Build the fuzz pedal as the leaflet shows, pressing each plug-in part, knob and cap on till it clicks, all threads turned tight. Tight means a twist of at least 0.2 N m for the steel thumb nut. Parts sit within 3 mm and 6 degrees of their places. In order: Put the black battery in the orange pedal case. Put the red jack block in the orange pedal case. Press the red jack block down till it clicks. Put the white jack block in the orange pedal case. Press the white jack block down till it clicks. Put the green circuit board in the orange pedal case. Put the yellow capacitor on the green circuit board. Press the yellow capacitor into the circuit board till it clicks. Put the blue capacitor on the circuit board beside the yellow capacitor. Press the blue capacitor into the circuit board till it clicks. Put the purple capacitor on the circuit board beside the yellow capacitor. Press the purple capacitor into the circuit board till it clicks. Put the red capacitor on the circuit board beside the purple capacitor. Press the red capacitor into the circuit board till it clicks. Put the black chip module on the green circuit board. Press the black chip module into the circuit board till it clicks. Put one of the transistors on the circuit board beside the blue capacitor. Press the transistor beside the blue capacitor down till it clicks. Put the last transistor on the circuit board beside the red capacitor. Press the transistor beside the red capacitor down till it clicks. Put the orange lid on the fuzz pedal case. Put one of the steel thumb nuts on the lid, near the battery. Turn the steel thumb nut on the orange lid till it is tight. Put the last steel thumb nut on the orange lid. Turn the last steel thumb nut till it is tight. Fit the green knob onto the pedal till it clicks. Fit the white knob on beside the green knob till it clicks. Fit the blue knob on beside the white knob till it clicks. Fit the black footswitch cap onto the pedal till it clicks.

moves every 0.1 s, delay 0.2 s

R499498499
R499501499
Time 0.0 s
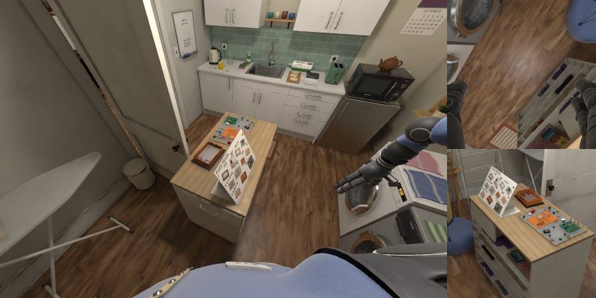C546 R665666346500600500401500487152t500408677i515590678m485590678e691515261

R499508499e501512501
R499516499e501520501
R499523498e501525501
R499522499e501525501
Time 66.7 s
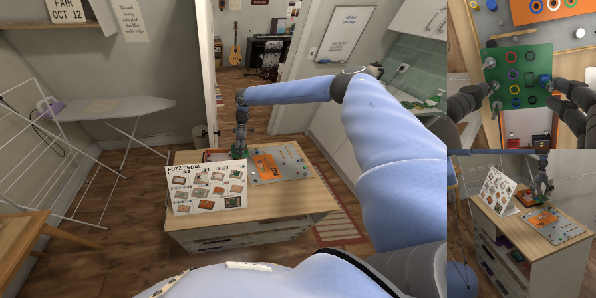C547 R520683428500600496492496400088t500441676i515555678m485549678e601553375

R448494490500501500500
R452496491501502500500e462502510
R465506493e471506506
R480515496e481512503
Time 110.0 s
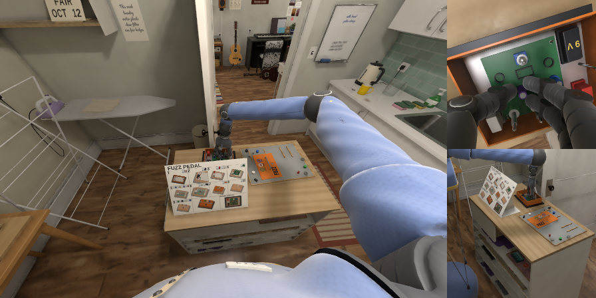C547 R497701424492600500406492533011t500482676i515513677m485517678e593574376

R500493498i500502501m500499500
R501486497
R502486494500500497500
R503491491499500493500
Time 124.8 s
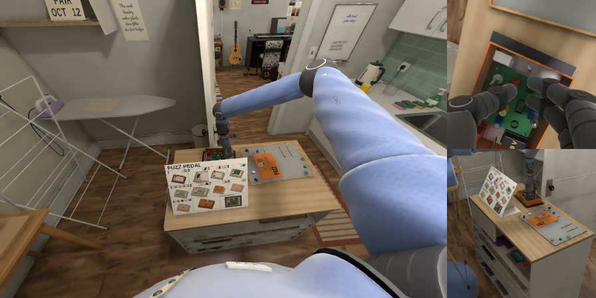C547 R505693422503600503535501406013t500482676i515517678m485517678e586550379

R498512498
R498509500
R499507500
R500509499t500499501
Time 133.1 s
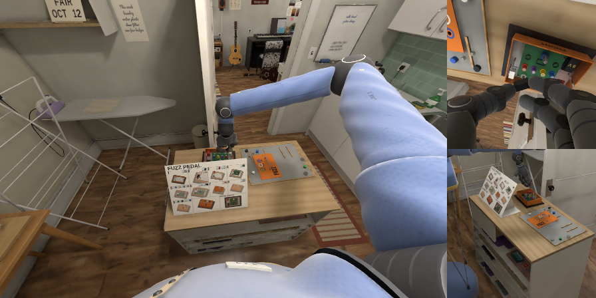C547 R502666413504591541401508491010t500480677i515519679m485507677e598544376

R480514509509520508500e471518508
R485531507506511505500e479529507
R491545504e486533503
R497543502
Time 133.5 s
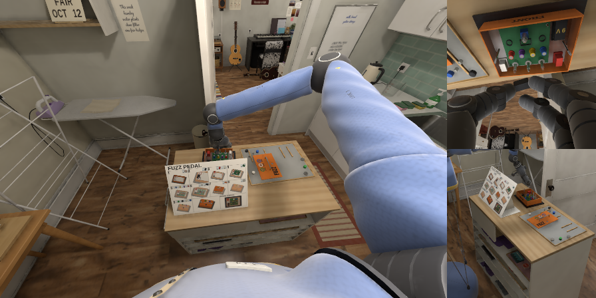C547 R494673418507586551402496520010t500480677i515519679m485507677e584548380

R499533499
R500518498500500500500
hold
Rt500503499m500501500
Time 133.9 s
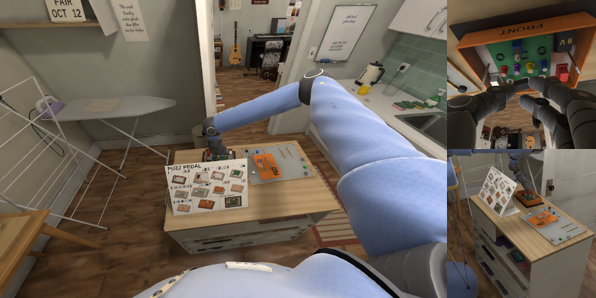C547 R493688418507586551402496521010t500480677i515519679m485507677e581557380

Rt500502499i500494498
R500501498
R500508499499501501500i500495498
R500516499498502503500
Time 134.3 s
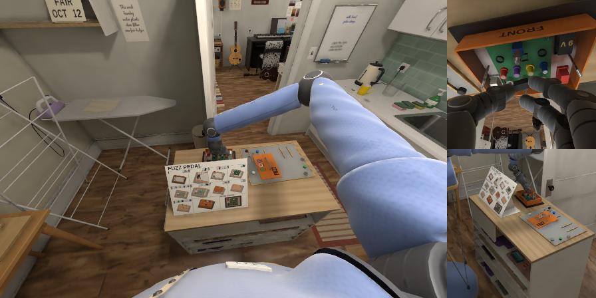C547 R493688418507586551402496521011t500479677i515519679m485508677e581559380

R500520499497502503500e506514498
R500519499497502503500
R499516498498502503500
R500514499498502502500
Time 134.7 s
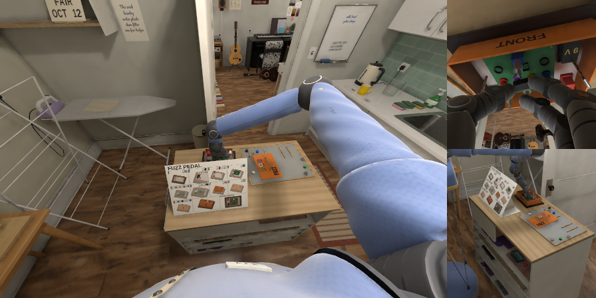C547 R493696418505588547403493524012t500479677i515519678m485508677e583563379

R499509499
R498505499
R498502498
R497500498500500501500
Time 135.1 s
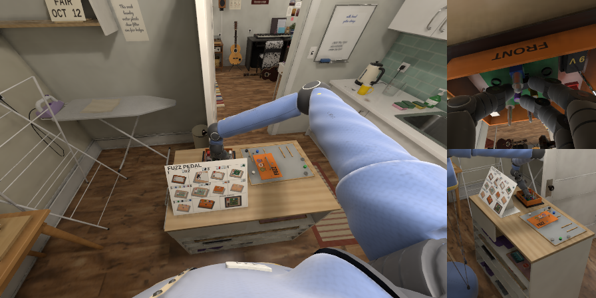C547 R493701418505589546404492526012t500479677i515519678m485508677e584567379

R499499498500500504500
R501500498500500507500
R503500498498500508500
R502499499496500507500
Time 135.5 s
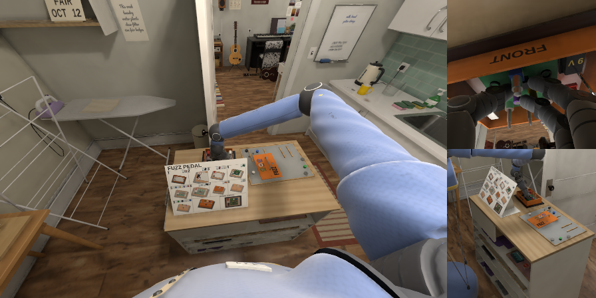C547 R493702418500589545405487527012t500479677i515519678m485508677e589568378

R501499500493500504500e512498497
R500499501490500502500i500496499
Rt500501500i500499500
R499499499497500500500t500499500i500501500m500501500
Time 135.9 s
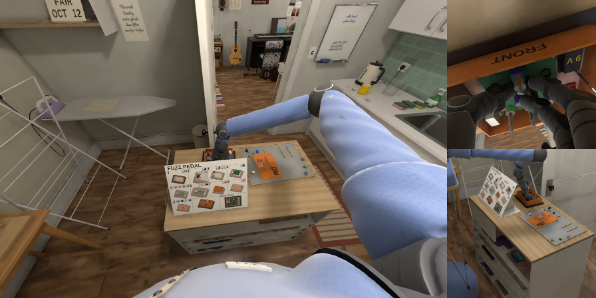C547 R493702418495592538406483528012t500479676i515519678m485508677e593568376

Rt500497500i500502500m500503500
Rt500496500i500503500m500504500
hold
Ri500501500
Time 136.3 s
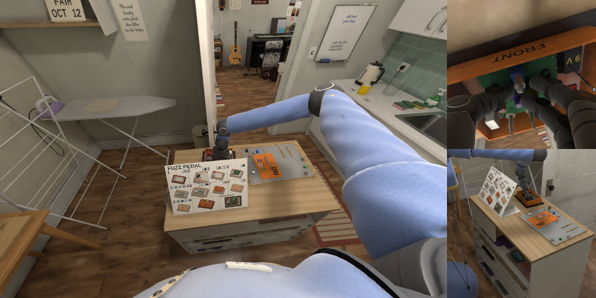C547 R494702418494594534406484529016t500477676i515521679m485510677e594567376

Ri500499499
R499498500t500499500
R499497500i500499500
R499497499
Rt500502500
Rm500507501
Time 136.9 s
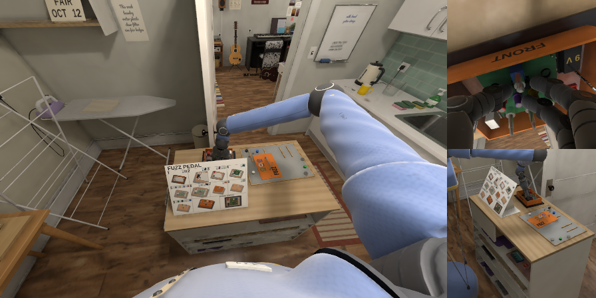C547 R494701418494594534406484529019t500475676i515521678m485511676e594567376

R500498499t500502500m500509501
Rm500509501
R498497499500499499500m500509502
R495492499496493497500m500508502
R491487499491486494500m500508502
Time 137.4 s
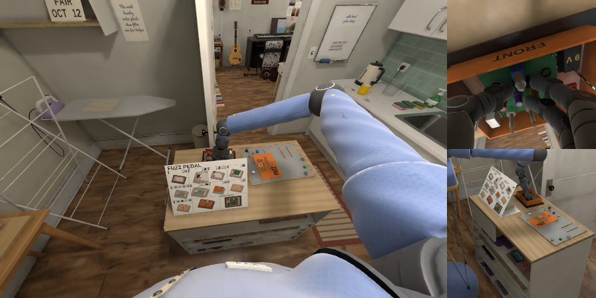C547 R494701418494594534406484529019t500477676i515521678m485516676e594567377

R489485499487481493500m500506502
R488486499485478493500m500500501e475483507
R490489499484476494500m500498500e472485507
R491494500484477495500m500497499e469489506
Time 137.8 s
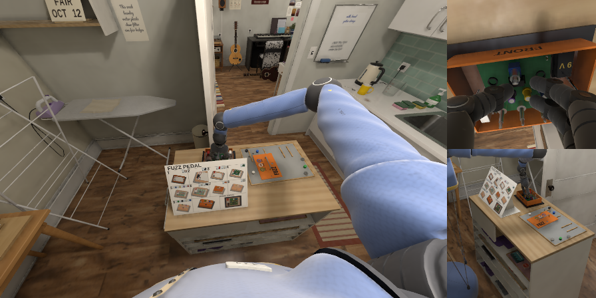C547 R491697418496598520401494508023t500477676i515521678m485524679e586560379

R493504500489484497500
R494511499495492499500
R497512498
R499508499
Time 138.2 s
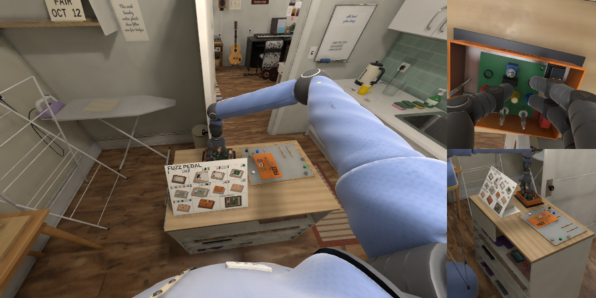C547 R488697417499600501402499481022t500477676i515521678m485522678e577559381

R500508499
R500510498
R500510498t500499501
hold
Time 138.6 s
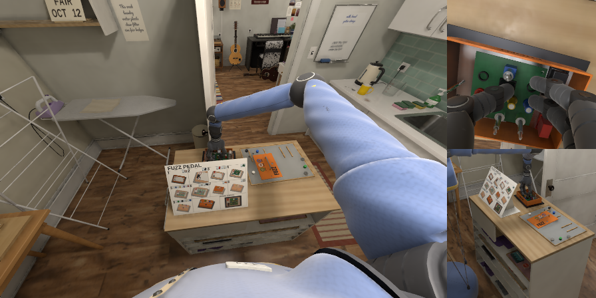C547 R487700418499600500402499480020t500478675i515521678m485522678e575561381

R499509498499500501500t500498502
Rt500497503
hold
R498505497t500496504
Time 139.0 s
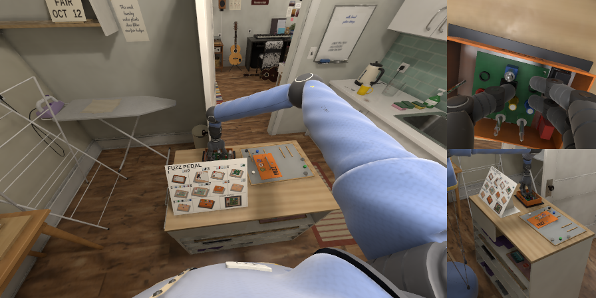C546 R488701418501600500402500480019t500480675i515521678m485522678e575561382

R497492497t500495504
R498475497t500495503
R502457500t500499500e514475499
R509451501500502501500t500505498i500496499m500496500e517471499
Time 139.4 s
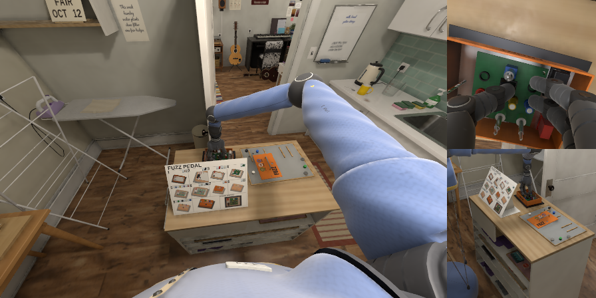C547 R487699417500600500402500480022t500477678i515521678m485522678e575560381

R525467505501510500500t500508497i500497499m500498499
R540488511502518500500t500504499i500497500m500498500
R548504514501520501500t500505498i500498499m500498499
R549509516502520501500t500507497i500495498m500495498
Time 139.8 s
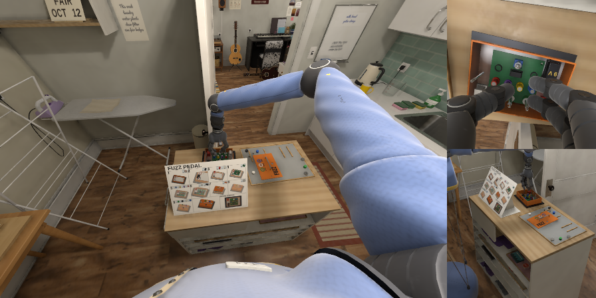C547 R493683419499600501401499486017t500480677i515519678m485519678e585550380

R548510515502520501500t500499500i500500501m500499500
R547508515502520501500i500501501m500500501e534507488
R548508514502519501500e533505487
R547508514503519502500t500498501e534509486
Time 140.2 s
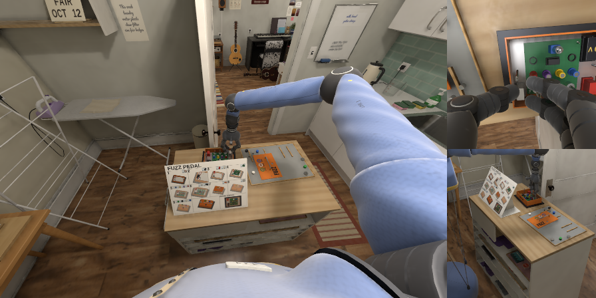C547 R516687427498600504402497520010t500484675i515517678m485517677e605555373

R548509514503519502500e533510485
R549510514502519502500e529512486
R548508515502519502500e528509485
R546511513502519502500
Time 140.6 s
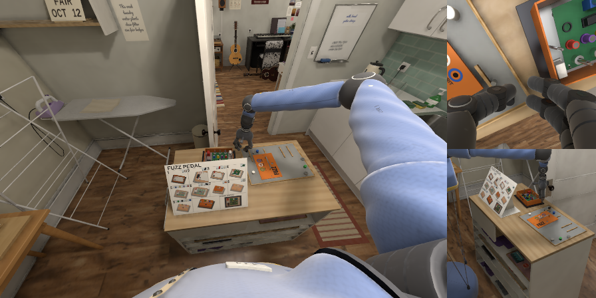C547 R537691434497600508412494547014t500481676i515518678m485518678e620557367

R535512511502515501500
R523512507502509501500
R511509502501505500500
hold
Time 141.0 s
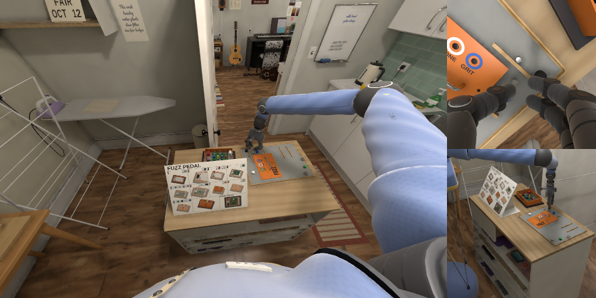C547 R553696440497599510425491566014t500481676i515518678m485518678e627561363

hold
hold
hold
hold
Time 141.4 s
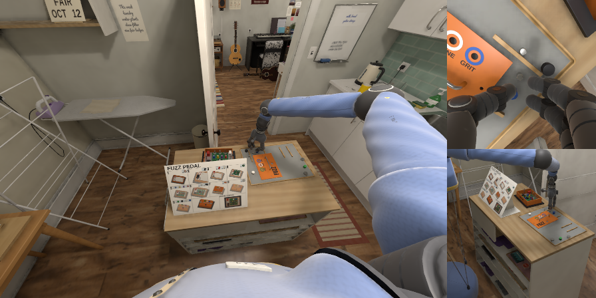C547 R556699441497599511429490569014t500481676i515518678m485518678e628563362

hold
hold
R498498499
hold
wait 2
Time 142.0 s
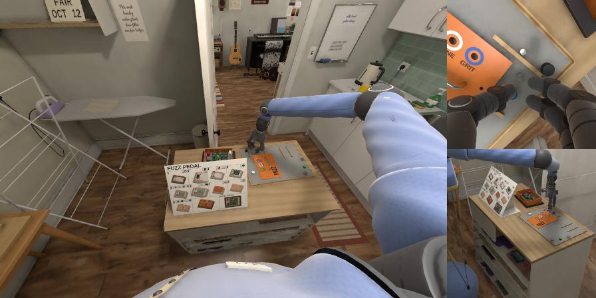C547 R556699441497599511428490569014t500481676i515518678m485518678e628563362

R500509499
R500518499
R499520499
R499516499e494510502
R500508498501500500500e497505501
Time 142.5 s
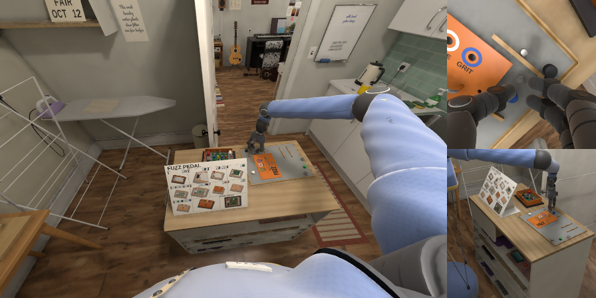C547 R556704441497599511428490569014t500481676i515518678m485518678e626567363

R500501498
hold
Rt500504500i500497500m500497500
R499499499t500505500i500496500m500496500
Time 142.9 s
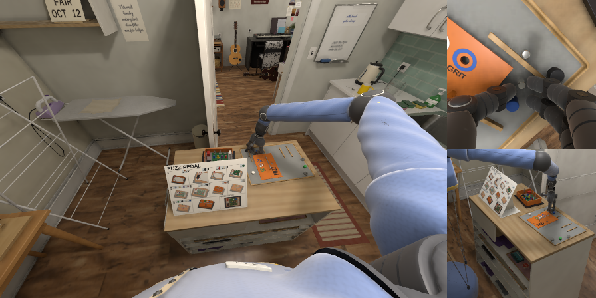C547 R556708441497599512428490569014t500481676i515517678m485518678e626568363

Rt500505500m500496500
Rt500505500i500496500m500496500
Rt500505500i500496500m500496500
Rt500499500i500501500m500496500
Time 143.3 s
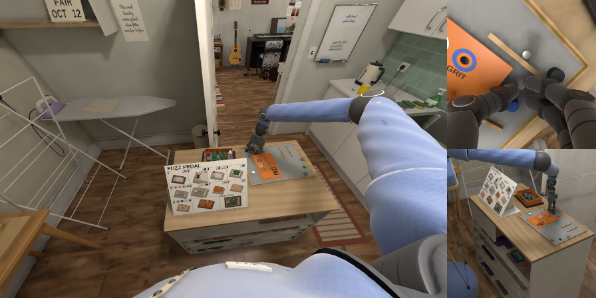C547 R556708441497599512428490569007t500485676i515514678m485514678e626568363

Rm500496501
Rm500496500
Rt500505499i500496499m500499499
Rt500507498i500494499m500499498
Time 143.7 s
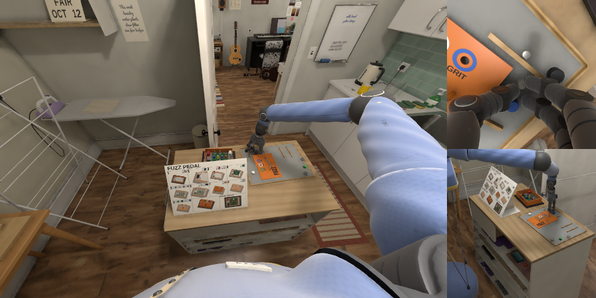C547 R556708441497599512428490569004t500485677i515515678m485509678e626568363

hold
hold
R499482499i500494498
R497465498500499500500
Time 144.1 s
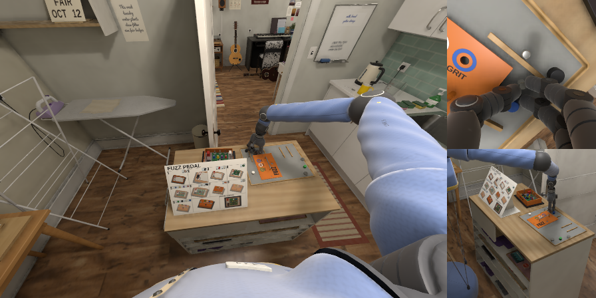C547 R556708441497599512428490569000t500488676i515514679m485508677e626568363

R486458495501494499500e501478502
R472463491501488498500e490479508
R459474488501483497500e481487512
R451486486500480496500e471493516
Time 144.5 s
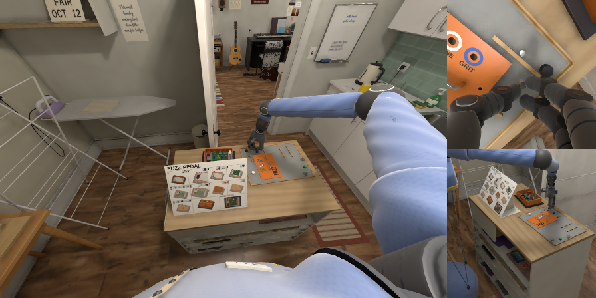C547 R552694439497599513424489564000t500488676i515514679m485508676e627558363

R448493485500478496500e466494518
R448492486501478497500e466493517
R449492484501478496500e466495515
R449491484501478496500e464494515
